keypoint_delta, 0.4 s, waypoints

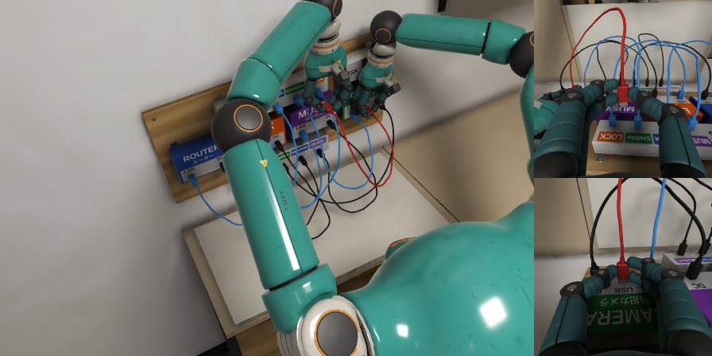R 190 740 947, -9 99 7, -89 -5 -45, 11, tips 0 -15 145, 12 13 146, -12 14 146. L 69 607 805, 4 100 5, -93 6 -36, 11, tips 0 15 145, 12 -14 146, -12 -13 146. Base. Camera 980, -8 71 70, 99 11 0

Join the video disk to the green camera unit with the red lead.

R498499507487500499507501510t500525486i500480491m500481490 L499501502511499503490500495t500487495i500510496m500510496 B500500500
